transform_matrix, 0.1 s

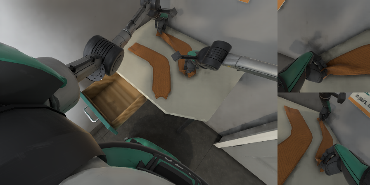R 526 48 805, 0 1 -100, 92 39 0, 0, tips 16 43 121, 21 57 124, 4 58 124, -12 56 122, -28 58 109. L 732 272 804, 1 0 -100, -100 6 -1, 1, tips 17 -42 121, 21 -58 124, 4 -59 124, -12 -58 121, -28 -60 110. Base. Camera 121 37 1262, 38 29 -88, 50 -87 -7
right matrix: -0.387 0.922 -0.002 0.526 0.922 0.387 0.009 0.048 0.010 0.001 -1.000 0.805; gripper: 0.000; thumb: 0.016 0.043 0.121; index: 0.021 0.057 0.124; middle: 0.004 0.058 0.124; ring: -0.012 0.056 0.122; little: -0.028 0.058 0.109
left matrix: -0.058 -0.998 0.005 0.732 -0.998 0.058 -0.003 0.272 0.003 -0.005 -1.000 0.804; gripper: 0.001; thumb: 0.017 -0.042 0.121; index: 0.021 -0.058 0.124; middle: 0.004 -0.059 0.124; ring: -0.012 -0.058 0.121; little: -0.028 -0.060 0.110
base: 0.000 0.000 0.000

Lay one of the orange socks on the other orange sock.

right matrix: -0.387 0.922 -0.003 0.527 0.922 0.387 0.010 0.048 0.010 0.001 -1.000 0.831; thumb: 0.017 0.046 0.120; index: 0.021 0.054 0.123; middle: 0.004 0.057 0.124; little: -0.028 0.059 0.109
left matrix: -0.059 -0.998 0.006 0.732 -0.998 0.059 -0.003 0.273 0.003 -0.006 -1.000 0.828; gripper: 0.000; thumb: 0.017 -0.045 0.121; index: 0.021 -0.055 0.124; middle: 0.004 -0.057 0.124
